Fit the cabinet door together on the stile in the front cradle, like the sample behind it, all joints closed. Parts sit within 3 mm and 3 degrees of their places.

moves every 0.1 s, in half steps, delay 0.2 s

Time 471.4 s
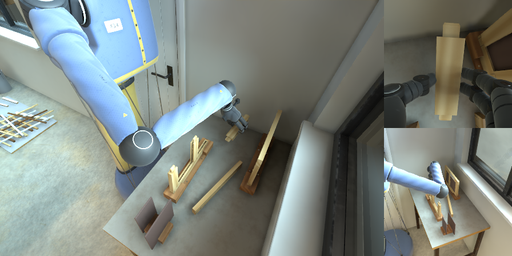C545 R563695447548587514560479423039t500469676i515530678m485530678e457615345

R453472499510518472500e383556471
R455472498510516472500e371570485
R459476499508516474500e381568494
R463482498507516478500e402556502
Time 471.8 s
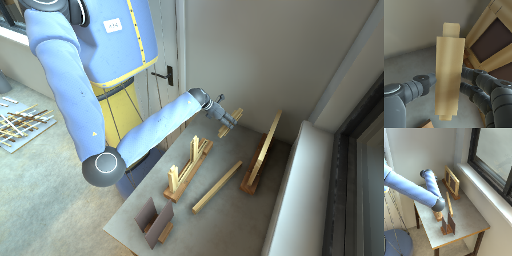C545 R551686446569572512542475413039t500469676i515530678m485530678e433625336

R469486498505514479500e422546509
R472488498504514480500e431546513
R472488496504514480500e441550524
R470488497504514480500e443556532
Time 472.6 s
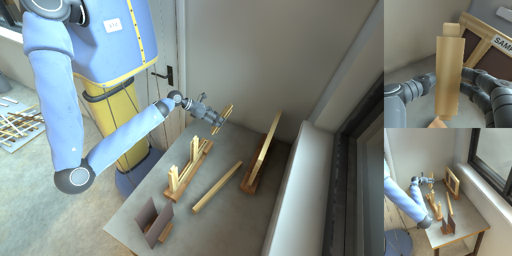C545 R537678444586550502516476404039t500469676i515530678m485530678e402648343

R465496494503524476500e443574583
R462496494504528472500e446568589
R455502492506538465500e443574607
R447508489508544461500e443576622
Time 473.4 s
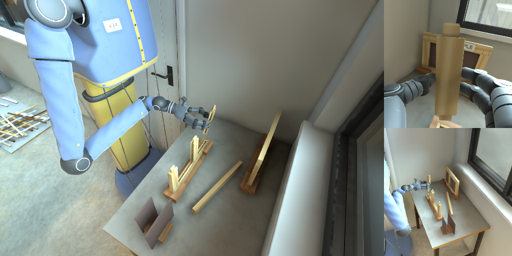C545 R520677438593514467468490406039t500469676i515530678m485530678e379678380

R504534496500512492500e477518555
R503516500e490508525
hold
hold
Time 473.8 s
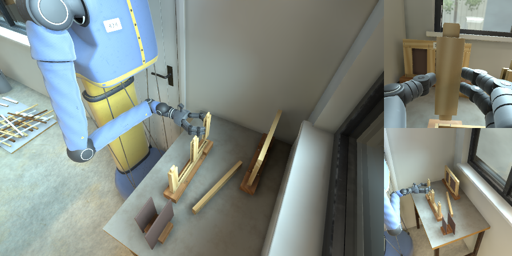C545 R518685435586500450450500414039t500469676i515530678m485530678e373686398

hold
hold
hold
R501498504
hold
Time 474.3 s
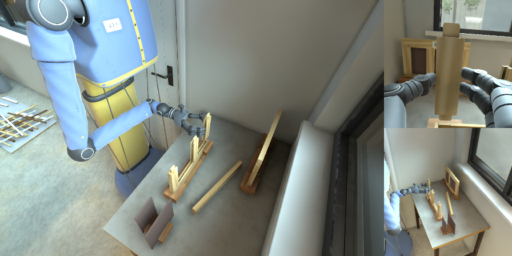C545 R518685435586500449449500414039t500469676i515530678m485530678e373686400

R501498504
hold
hold
R500510503500502500500e491502508
R500522503e482504519
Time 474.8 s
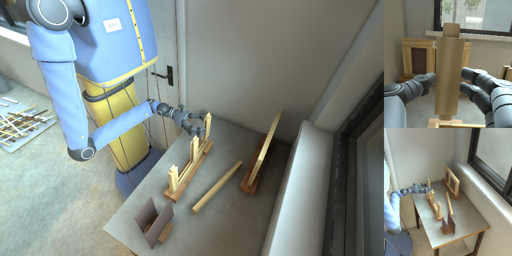C545 R518685435586500449449500414039t500469676i515530678m485530678e373686400

R500526503e476506521
R500522503e475504520
R500518503e476504519
R500516503e479502516
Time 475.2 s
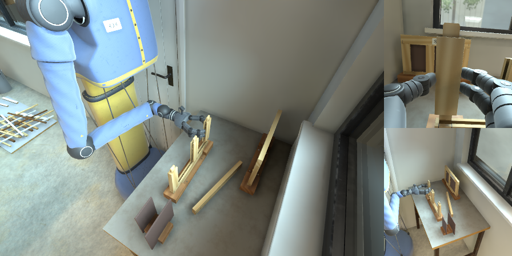C545 R519690435586500448448500414039t500469676i515530678m485530678e370687403

R500510503e485502508
hold
hold
R500498503501500501500
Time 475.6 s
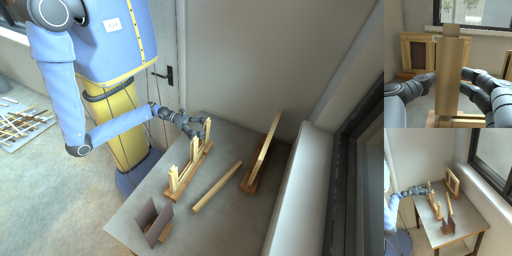C545 R519693435586500448448500414039t500469676i515530678m485530678e367688407

hold
R498498504500500500500
hold
R500506503e491500505
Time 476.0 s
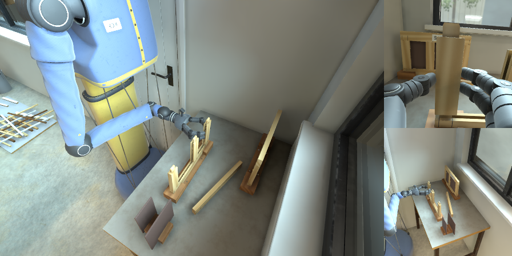C545 R519693435586501448448500414039t500469676i515530678m485530678e366688407

R500514503e484502515
R500518503e479504519
R500516503e481502517
R499510501e485500511
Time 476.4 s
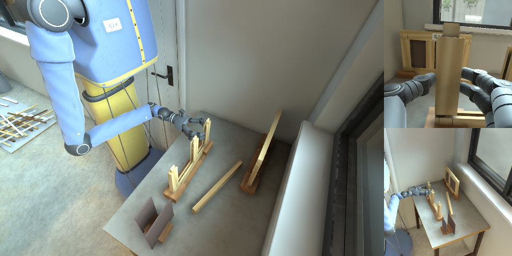C545 R518695435586501448448500414039t500469676i515530678m485530678e365688409

R499504501
R500504503
hold
R500498503500500500500
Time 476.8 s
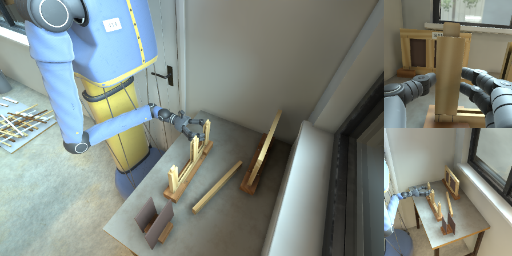C545 R518696435586501448448500414039t500469676i515531678m485530678e362688412

hold
hold
hold
R500498503
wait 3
Rt500519494m500484495
Rt500509498i500492498m500492498
Rt500499500i500500501m500500501
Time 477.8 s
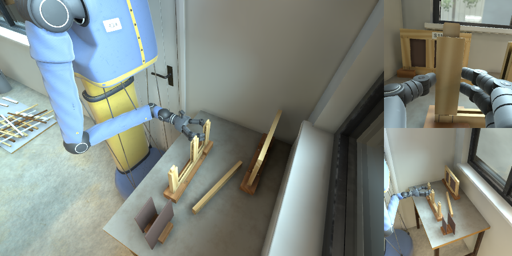C545 R518696435586501448448500414039t500469676i515531678m485530678e362688412

Rt500498500i500502500m500502500
Rt500498500i500503500m500503500
Rt500497499i500504499m500504499
Rt500494500i500506500m500506500
Rm500505500
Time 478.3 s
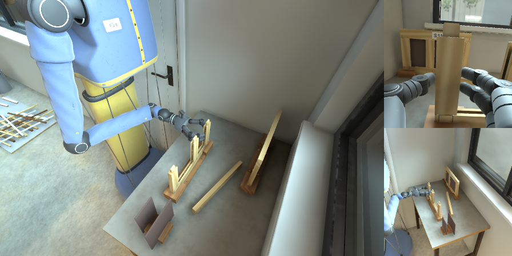C545 R518696435586501448448500414044t500466676i515533678m485533678e362688412

hold
hold
hold
hold
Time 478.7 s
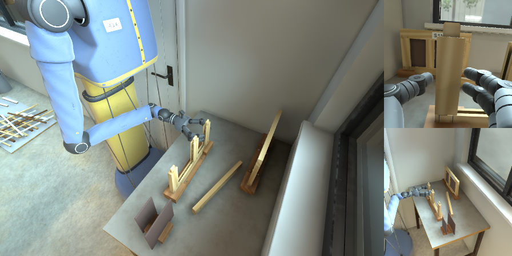C545 R518696435586501448448500414055t500461676i515538678m485538678e362688412

R476492516t500504500i500495500m500495500e460502528
R456484526497498503500t500511500i500488500m500488500e436498533
R444482515484492515500t500511500i500488500m500488500
R447482489467484527500t500511500i500488500m500488500e452470411
R443488457460478533500t500502499i500498499m500497499e452452363
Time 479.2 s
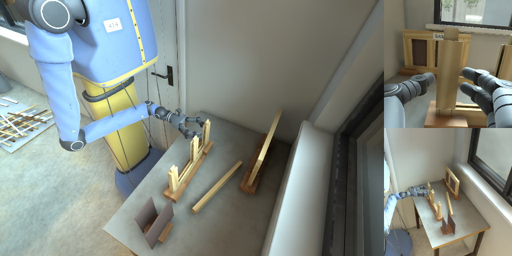C545 R513694438586502449449497414042t500467676i515532678m485532678e356689416

R441488437457476536500t500509498i500493498m500492498e442436348
R439488432457474536500t500501500i500499500m500499500e434422352
R441488432459474532500t500508499i500493499m500493499e435414359
R443488430462474529500t500499502i500500501m500501501e438404362
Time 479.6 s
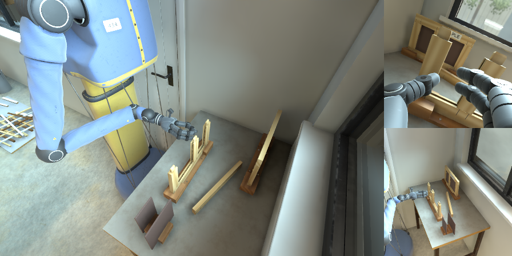C545 R500692429592511461468462413025t500476675i515523677m485523677e344680394

R446488431462474526500t500504499i500497499m500497499e443394368
R447486429463474525500t500498501i500502501m500502501e445382372
R449486428463474525500e446372380
R450488429463472522500m500502501e449364387
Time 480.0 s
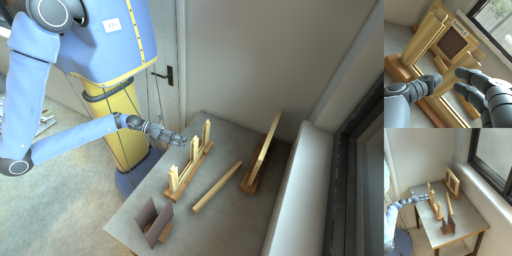C545 R488690414594522474495435425019t500478676i515521677m485520677e332661366

R450488429463470522500
R451486428462470523500
R453484427462468523500
R454486425459464523500
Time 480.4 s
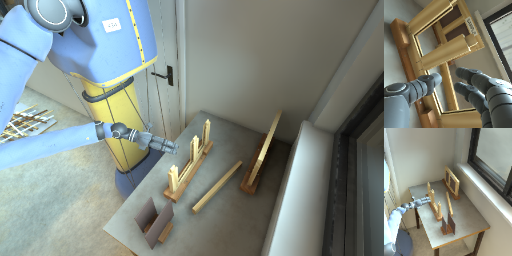C545 R477688399593533486521418446023t500477676i515522678m485522678e321635344

R455484423459460523500
R452482420456458523500
R451480412453454526500
R452478411450448526500
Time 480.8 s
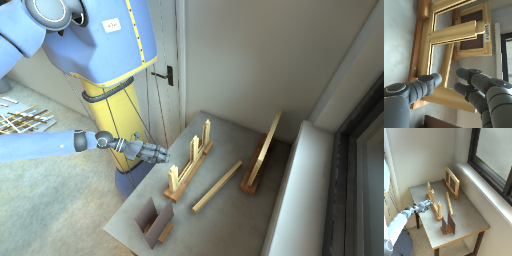C545 R467686383589546497544413481023t500477676i515522678m485522678e311604330

R455476408449442527500
R458476411449440527500
R464474412449436527500
R470474416450434526500
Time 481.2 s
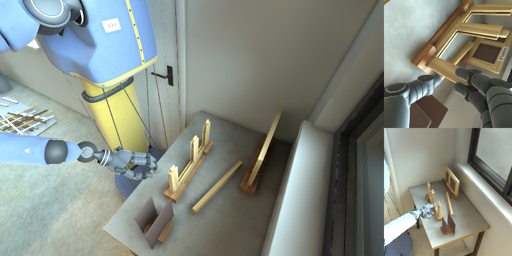C545 R457682365578562509557424531023t500477676i515522678m485522678e302575326

R477474424450432526500
R484474431453428526500
R491476436456428526500
R497476443457424527500
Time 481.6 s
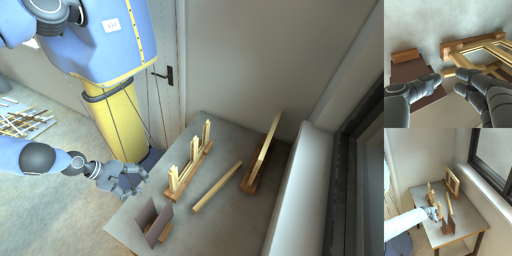C545 R450678348559579515541454579023t500477676i515522678m485522678e300563326

R503478452460422528500e582534459
R512480460463422528500
R517482466463416528500
R523486474467416529500
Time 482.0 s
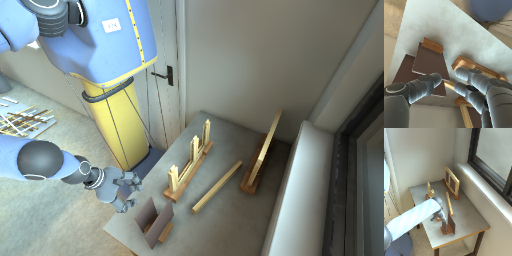C545 R447675337536592516498483599023t500477676i515522678m485522678e310568320

R524494484474424528500
R522500494483442523500
R515506502488460516500e579514480
R512506505491466514500e566492481
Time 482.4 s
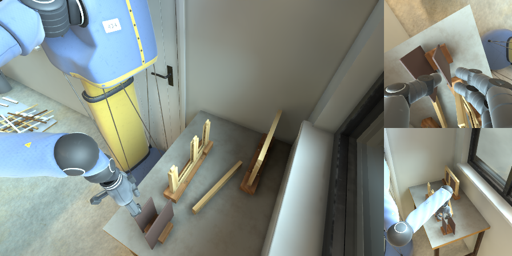C545 R450673330512599510445498584023t500477676i515522678m485522678e332576311

R512506505492468512500e568472480
R512514505492470512500e562474482
R510526505494472511500e556484487
R505524503497480508500
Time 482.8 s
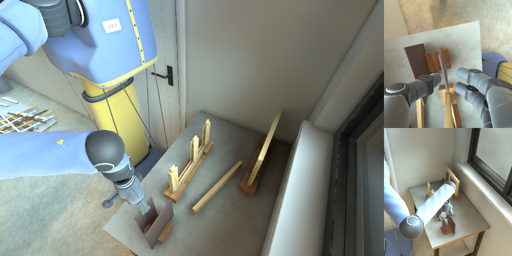C545 R452675330501600506427497568023t500477676i515522678m485522678e347574307

hold
R497498503499498501500
R498496504
hold
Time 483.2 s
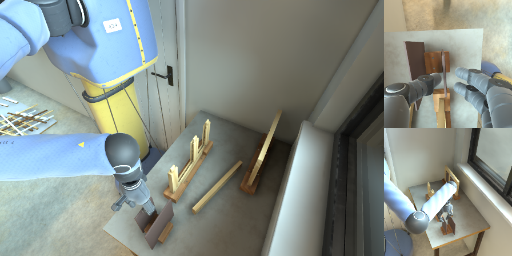C545 R453679330495600504419494559023t500477676i515522678m485522678e355573305

R504498502499494499500e499490499
R507500499497486497500e500480497
R507504499497484497500e503480497
R504514502499488499500
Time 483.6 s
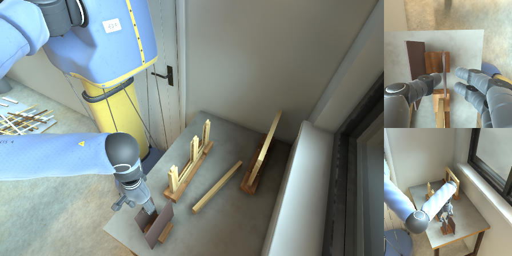C545 R453680329496600502418495556023t500477676i515522678m485522678e355572305

R501526501499494499500e504494499
R501534501e509488498
R500532503e509488498
R498524504e504492499
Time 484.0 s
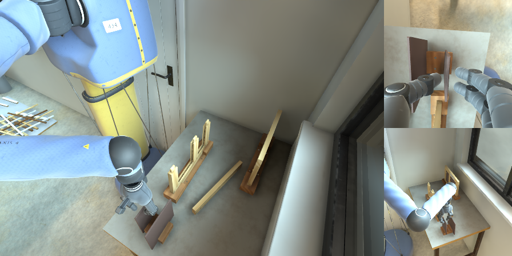C545 R454684329497600501414497550023t500477676i515522678m485522678e357569304

R500510503e500496500
R500502503e497496500
hold
hold
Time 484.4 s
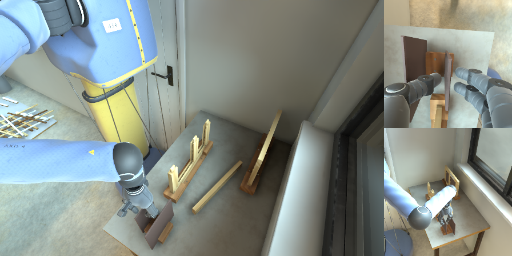C545 R455689329497600501414497550023t500477676i515522678m485522678e359567304

hold
hold
R500496503
R500494503
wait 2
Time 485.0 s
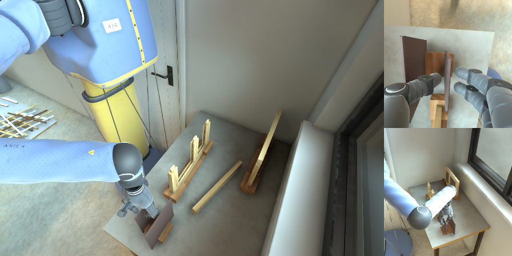C545 R454689329497600501414497550023t500477676i515522678m485522678e359567304

hold
Rt500504500i500495500m500495500
hold
Rt500504500i500495500m500495500
Rt500504500i500495500m500495500
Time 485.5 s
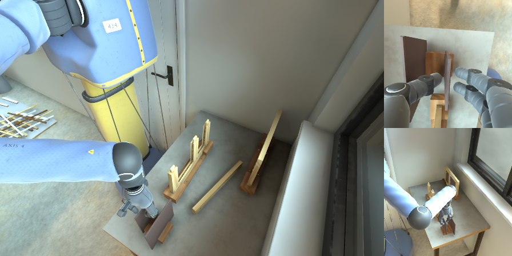C545 R454689329497600501414497550019t500478676i515521678m485520678e359566304

Rt500504500i500495500m500495500
Rt500504500i500495500m500495500
Rt500504500i500495500m500495500
Rt500504500i500495500m500495500
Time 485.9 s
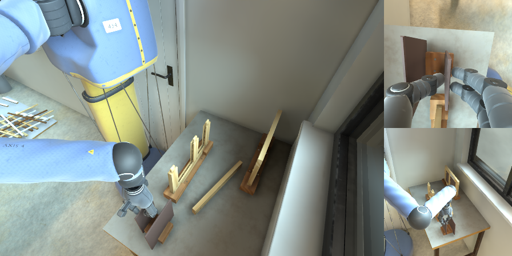C545 R454689329497600501414497550008t500483676i515515678m485514678e359566304

Rt500504500i500495500m500494500
Rt500501499i500499499m500498499
Rt500509496i500493497m500493497
Rt500517492i500488494m500487494
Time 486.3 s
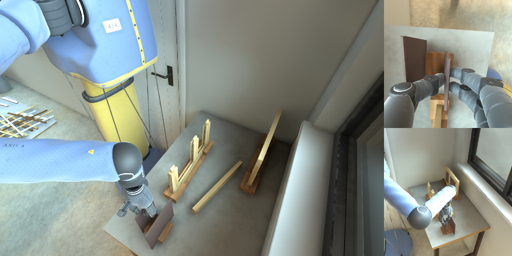C545 R454689329497600501414497550002t500486677i515511679m485511679e359566304

Rt500521490i500485493m500484492
Rt500519490i500485493
R500496503t500520490i500484493m500484492
hold
Rt500519491
R500490503
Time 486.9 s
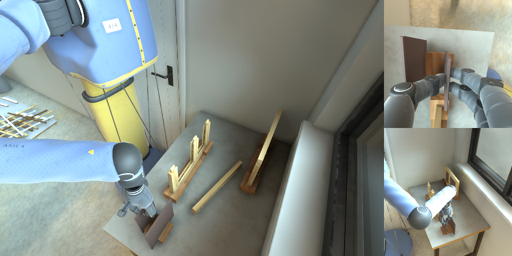C545 R454689329497600501414497550000t500488676i515510678m485510678e359566304

R500472503
R501452504e492464497
R501434507e495452497
R501422510e493456498
R503408521e494464500
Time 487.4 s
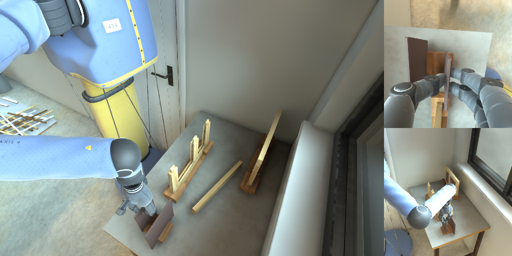C545 R455682329497600501414497550000t500487676i515510678m485510678e358560303

R506388540e499458499
R514380555e513456496
R518392565e530450497
R526398571e550430498
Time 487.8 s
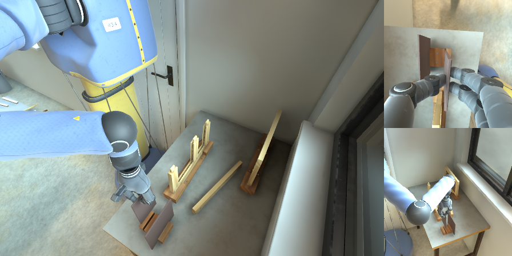C545 R455665333498600501414498550000t500487676i515510678m485510678e358553303

R535402584e564420499
R543404596e578418503
R550412603e589426506
R557418605503500503500e601434511
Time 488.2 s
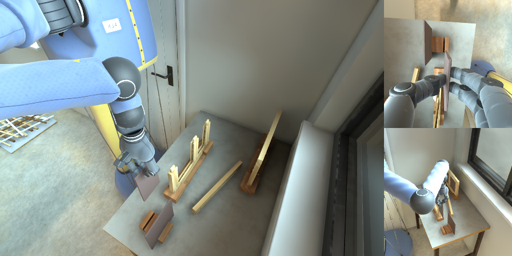C545 R460644347498600500414498550000t500487676i515510678m485510678e367540303

R565428608e611442516
R572436610e621450523
R574448606e620458529
R577456603e615436542
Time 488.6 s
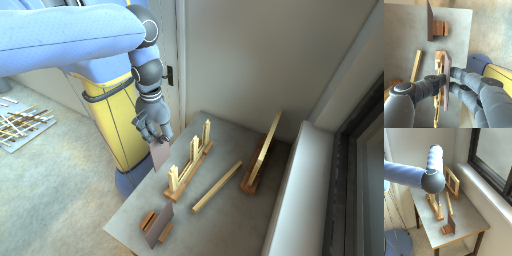C545 R472627368497600500414497551000t500487676i515510678m485510678e390524305

R581466602e616436549
R585474598503502500500e612442556
R588484595e608442564
R590494591e607460565
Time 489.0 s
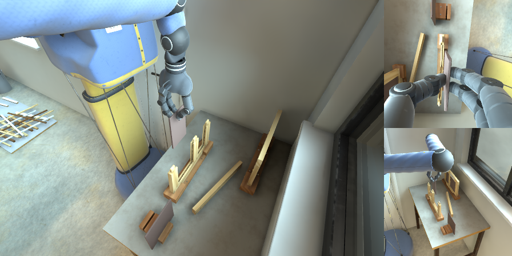C545 R488618388496600500414496551000t500487676i515510678m485510678e417511314

R592506587e604470568
R589524581501500499500e600480569
R572538562e582502553
R542550538e553528523
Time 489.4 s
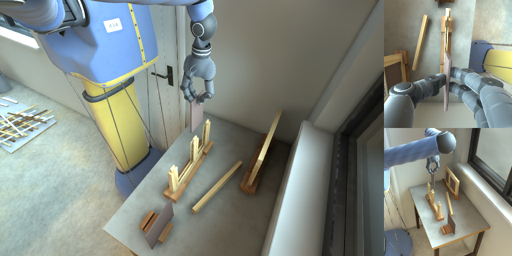C545 R507617407495600501414495551000t500487676i515510678m485510678e442500329

R515544514
hold
R499502501
hold
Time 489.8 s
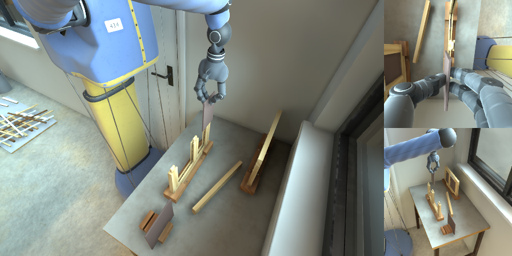C545 R518626415495600501414495551000t500487676i515510678m485510678e456503337

hold
hold
R501500504
R501500504
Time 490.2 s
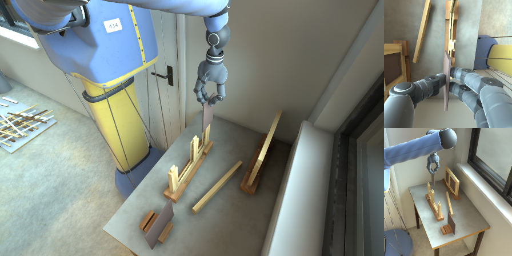C545 R518627415496600502414496551000t500487676i515510678m485510678e456503336

hold
R498498504
hold
hold
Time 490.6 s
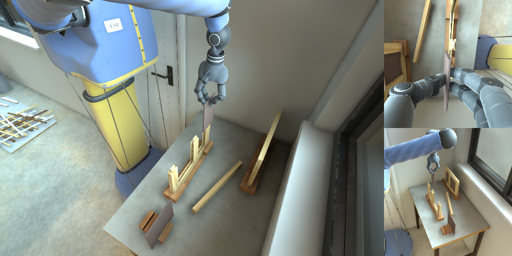C545 R518627415496600502414496551000t500487676i515510678m485510678e456503336

R491502508
R481506512500498503500
R474514516501496504500
R472524517501496504500
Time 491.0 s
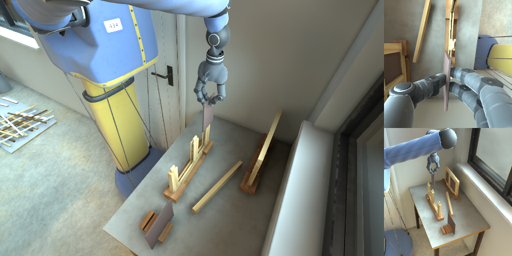C545 R517628416496600502414496551000t500487676i515510678m485510678e456504336

R481536512
R491542505
R500536503
R500528503
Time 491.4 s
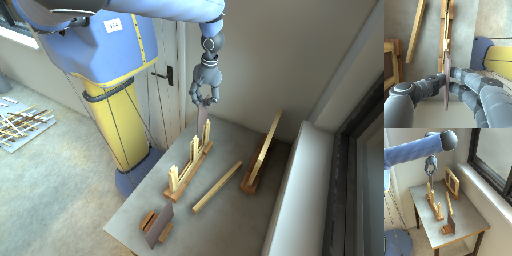C545 R512633418494600502413493549000t500487676i515510678m485510678e457507336

R498520504
R498514504e503510500
R498508504
hold
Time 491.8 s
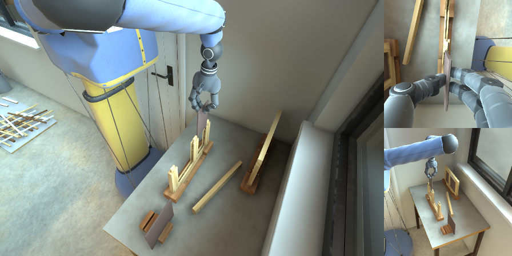C545 R512639418493600502413493549000t500488676i515510678m485510678e459513335

hold
hold
R499494501
R498486504500498503500
R500474503
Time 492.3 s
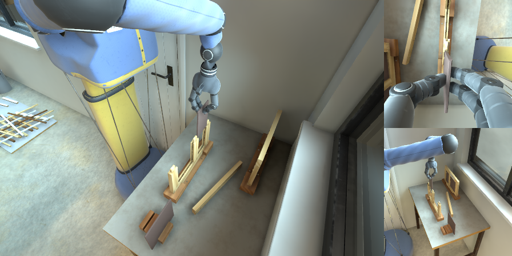C545 R512640418494600502413493549000t500488676i515510678m485509678e460512336

R503464503
R511454498
R519450494
R523464490
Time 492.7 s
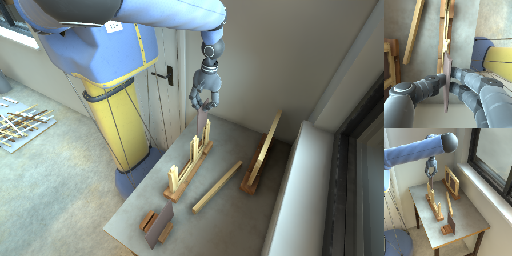C545 R512636418492600502413492548000t500487676i515510678m485510678e459510336

R523482490e496492498
R516494494e499498499
R506496500500500500500e497500497
Re496502496
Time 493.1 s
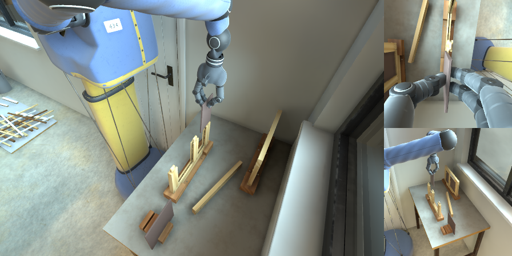C545 R517629415492600502413492548000t500487676i515510678m485510678e457505336

R498496504
hold
hold
hold
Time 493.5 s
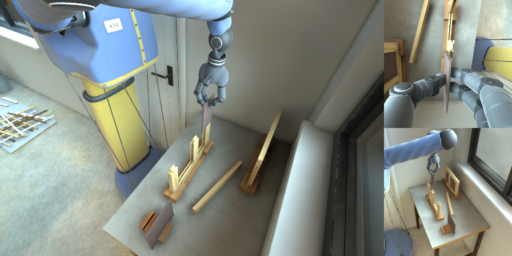C545 R517629415492600503413492548000t500487676i515510678m485510678e457505337

hold
hold
R490500507
R481504512
R472512517
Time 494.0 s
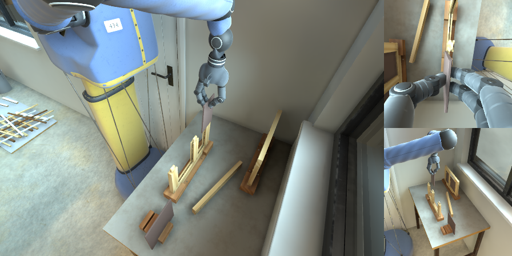C545 R517629415492600503413492548000t500487676i515510678m485510678e457505337

R471522518
R482534513
R494540508e510528496
R501536504e509524498
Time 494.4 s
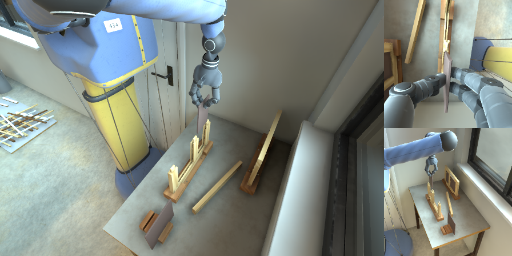C545 R512633417493600502413492548000t500487676i515510678m485510678e457507336

R500524503
R497518503
R497514503
R500508503
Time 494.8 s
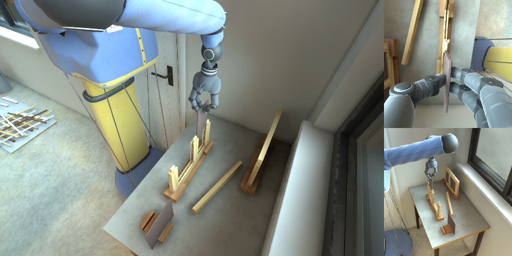C545 R512640418492600503413492548000t500487676i515510678m485510678e459512336

hold
hold
hold
R498514504
R498536504
